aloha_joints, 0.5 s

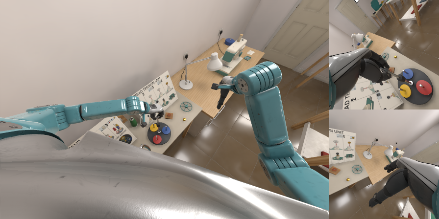R joints 35 15 -34 117 12 -107 39, 456 -123 1343, 0 0 -100, 100 0 0, 96, tips 15 -12 123, 21 106 124, 4 106 125. L joints 26 48 -63 110 30 -45 25, 372 162 1136, 0 0 -100, -79 62 0, 12, tips 16 -34 125, 24 -61 125, 7 -61 125. Torso joints 689. Base. Head 17 58. Camera 77 21 1733, 51 16 -84, 30 -95 0
[0.453, 0.842, -1.098, 1.918, 0.522, -0.792, 0.428, 0.12, 0.016, -0.034, 0.125, 0.024, -0.061, 0.125, 0.007, -0.061, 0.125, 0.617, 0.269, -0.590, 2.050, 0.216, -1.866, 0.676, 1.00, 0.015, -0.012, 0.123, 0.021, 0.106, 0.124, 0.004, 0.106, 0.125, 0.689, 0.000, 0.000, 0.000, 0.303, 1.004]

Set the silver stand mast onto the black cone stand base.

[0.780, 0.857, -1.383, 1.690, 1.395, -0.659, -0.641, 0.00, 0.018, -0.051, 0.119, 0.022, -0.053, 0.123, 0.006, -0.054, 0.122, 0.618, 0.269, -0.590, 2.050, 0.216, -1.866, 0.676, 1.00, 0.015, -0.012, 0.123, 0.021, 0.106, 0.124, 0.004, 0.106, 0.125, 0.689, 0.000, 0.000, 0.000, 0.303, 1.004]
